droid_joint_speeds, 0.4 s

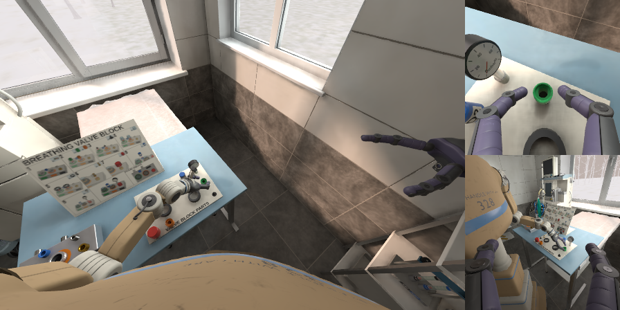R joints 20 78 -7 100 -70 66 132, 301 -305 469, -1 98 -19, 99 -2 -12, 126, tips 0 -74 146, 0 74 147. L joints 3 9 -15 81 -17 -37 100, 457 177 47, 62 -28 -74, -41 -91 0, 45, tips 0 31 146, 0 -30 147. Torso joints 755. Base. Camera 89 3 728, 62 4 -78, 7 -100 0

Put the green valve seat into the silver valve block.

[0.00, 0.00, 0.00, 0.00, 0.00, 0.00, 0.00, 0.00, 0.000, 0.000, 0.000, 0.000, 0.000, 0.000, 0.01, -0.01, -0.01, -0.09, 0.03, 0.07, -0.03, 0.67, 0.000, -0.007, -0.001, 0.000, 0.007, 0.000, 0.000, 0.000, 0.000, 0.000]
